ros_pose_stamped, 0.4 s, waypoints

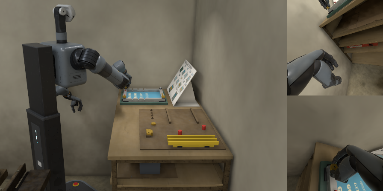R 644 86 945, -1 1 -100, 97 24 0, 16, tips 16 30 123, 25 63 125, 6 63 124, -13 40 61. L 290 261 787, 0 0 -100, -100 0 0, 30, tips 17 -24 124, 26 -70 125, 6 -70 125, -13 -41 66. Base. Camera -865 -1546 1597, 69 65 -31, 69 -72 1
right_pose: {position: {x: 0.6436, y: 0.0864, z: 0.9445}, orientation: {x: -0.616, y: -0.788, z: -0.002, w: 0.005}}
right_gripper: {position: 0.0164}
right_thumb: {thumb_x: 0.0158, thumb_y: 0.0300, thumb_z: 0.1228}
right_index: {index_x: 0.0250, index_y: 0.0631, index_z: 0.1249}
right_middle: {middle_x: 0.0056, middle_y: 0.0627, middle_z: 0.1244}
right_ring: {ring_x: -0.0132, ring_y: 0.0403, ring_z: 0.0605}
left_pose: {position: {x: 0.2900, y: 0.2615, z: 0.7874}, orientation: {x: -0.707, y: 0.707, z: -0.002, w: 0.001}}
left_gripper: {position: 0.0298}
left_thumb: {thumb_x: 0.0165, thumb_y: -0.0237, thumb_z: 0.1238}
left_index: {index_x: 0.0256, index_y: -0.0701, index_z: 0.1249}
left_middle: {middle_x: 0.0056, middle_y: -0.0699, middle_z: 0.1249}
left_ring: {ring_x: -0.0131, ring_y: -0.0406, ring_z: 0.0665}
base: {forward: 0.0000, left: 0.0000, turn_left: 0.000}

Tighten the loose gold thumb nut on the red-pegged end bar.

right_pose: {position: {x: 0.6429, y: 0.0871, z: 0.9443}, orientation: {x: -0.747, y: -0.664, z: -0.001, w: 0.001}}
right_gripper: {position: 0.0016}
right_thumb: {thumb_x: 0.0204, thumb_y: 0.0560, thumb_z: 0.1128}
right_index: {index_x: 0.0240, index_y: 0.0458, index_z: 0.1188}
right_middle: {middle_x: 0.0056, middle_y: 0.0482, middle_z: 0.1182}
right_ring: {ring_x: -0.0132, ring_y: 0.0413, ring_z: 0.0571}
left_pose: {position: {x: 0.2898, y: 0.2617, z: 0.7874}, orientation: {x: -0.707, y: 0.707, z: -0.002, w: 0.002}}
left_gripper: {position: 0.0300}
left_thumb: {thumb_x: 0.0166, thumb_y: -0.0235, thumb_z: 0.1238}
left_index: {index_x: 0.0255, index_y: -0.0701, index_z: 0.1249}
left_middle: {middle_x: 0.0056, middle_y: -0.0698, middle_z: 0.1244}
left_ring: {ring_x: -0.0134, ring_y: -0.0407, ring_z: 0.0660}
base: {forward: -0.0001, left: 0.0000, turn_left: 0.000}
